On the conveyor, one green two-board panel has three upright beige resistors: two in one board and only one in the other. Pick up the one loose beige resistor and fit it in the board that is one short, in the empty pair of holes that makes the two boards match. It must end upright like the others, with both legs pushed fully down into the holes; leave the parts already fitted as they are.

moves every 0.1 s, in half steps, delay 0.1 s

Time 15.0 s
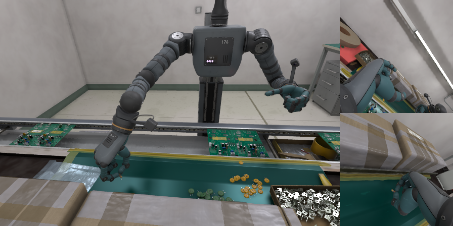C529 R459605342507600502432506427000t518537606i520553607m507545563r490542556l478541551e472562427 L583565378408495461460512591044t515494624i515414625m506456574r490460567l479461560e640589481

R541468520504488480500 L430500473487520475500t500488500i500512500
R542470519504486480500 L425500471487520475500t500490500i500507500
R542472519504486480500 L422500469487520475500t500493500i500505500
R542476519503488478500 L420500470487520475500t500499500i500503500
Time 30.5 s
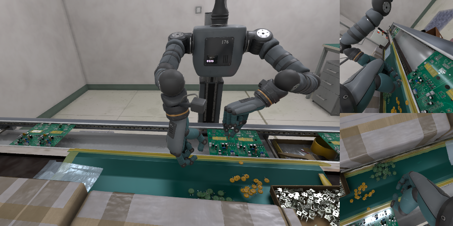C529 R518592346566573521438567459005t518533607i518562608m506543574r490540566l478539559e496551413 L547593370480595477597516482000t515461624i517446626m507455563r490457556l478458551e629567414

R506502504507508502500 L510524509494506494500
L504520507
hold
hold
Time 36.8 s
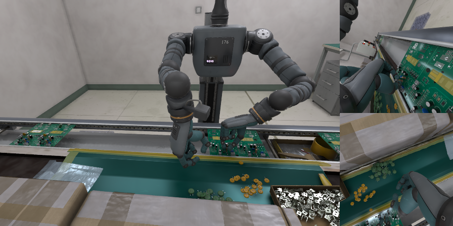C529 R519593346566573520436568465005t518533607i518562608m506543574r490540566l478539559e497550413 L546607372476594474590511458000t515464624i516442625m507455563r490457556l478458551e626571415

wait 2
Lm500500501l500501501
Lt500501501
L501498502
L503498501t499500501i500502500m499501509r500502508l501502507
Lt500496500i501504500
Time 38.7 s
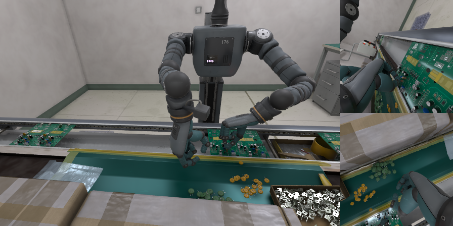C529 R519593346566573520436568465005t518533607i518562608m506543574r490540566l478539559e497550413 L546607372476593474590511458000t514456623i517448624m506456570r490460562l479460556e626571415

Lt502493498i501507498m500500497l500499498
Li501507497m500500497r500499497l500499498
Lm500500497l500499498
Lm500500497r500499498l500499498
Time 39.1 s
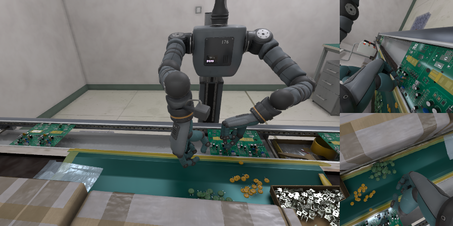C529 R519593346566573520436568465005t518533607i518562608m506543574r490540566l478539559e497550413 L546607372476593474590511458000t513456623i517449625m506456566r490459559l478459553e626571415

Lt503495498i501505498m500499498r500499498
Lt503494498i501506498
hold
L499502503t503497499i501503499m500500502r500500502l501501501
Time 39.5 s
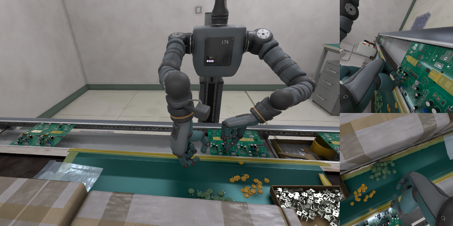C529 R519593346566573520436568465005t518533607i518562608m506543574r490540566l478539559e497550413 L546607372476593474590511458000t513456623i517449624m506455564r490458557l478458552e626571415

L499498503t502505500i499496500m500502504r500501506l501502505
L501492502t502510501i498491501m500501505l501503505
L501486502t502510501i498491501m500500508l500501506
L499482503r500500502
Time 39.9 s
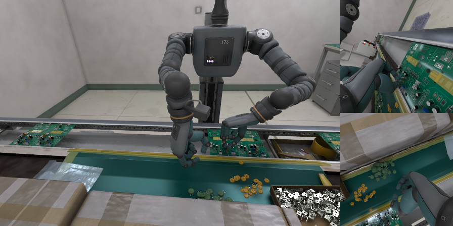C529 R519593346566572520436568465005t518533607i518562608m506543574r490540566l478539559e497550413 L547606372476594474590511458000t514462624i516444625m506457568r490459562l479461556e626571415

L499482504m500500505r500500502l500500502
Ll500500501
L501496502r500500502
hold
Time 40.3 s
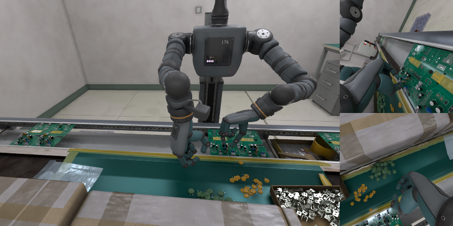C529 R519593346566572520436568465005t518533607i518562608m506543574r490540566l478539559e497550413 L547603372476594474590511458004t515467624i515439625m506457574r490459565l478461559e627570414

Lr500500502
L499496503
L502480506
L504458513498500501500
L513442525493500504500
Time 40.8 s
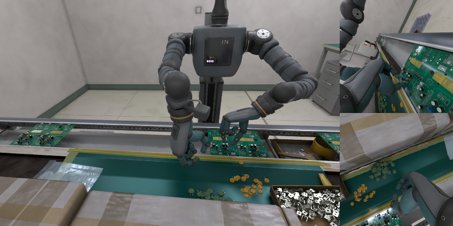C529 R519593346566572520436568465005t518533607i518562608m506543574r490540566l478539559e497550413 L547600373476594474590511458004t515467624i515439625m506457574r490459566l478461559e627569414

L518436536485500507500
L519448538484500510500
L517464530486500509500
L511478520489500506500
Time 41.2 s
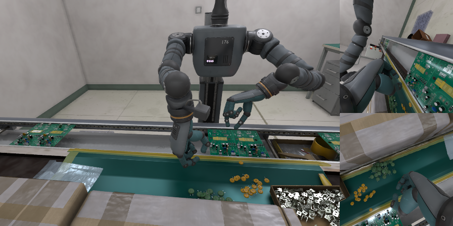C529 R519593346566572520436568465005t518533607i518562608m506543574r490540566l478539559e497550413 L550588379471589465589512457004t515467624i515439625m506457574r490459566l478461559e635566417

L504488513493500504500
hold
L501498504498500501500
hold
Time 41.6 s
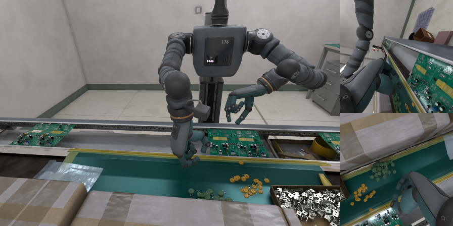C529 R519593346566573520436568465005t518533607i518562608m506543574r490540566l478539559e497550413 L551586381469586460589512456004t515467624i515439625m506457574r490459566l478461559e639566420

L499500503
hold
hold
hold
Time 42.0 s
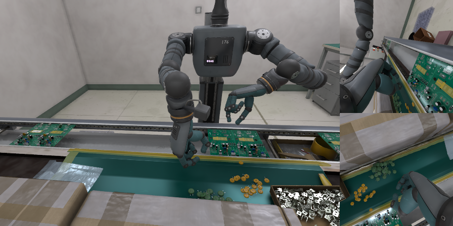C529 R519593346566573520436568465005t518533607i518562608m506543574r490540566l478539559e497550413 L551586381469586460589512456004t515467624i515439625m506457574r490459566l478461559e639566420

hold
hold
hold
hold
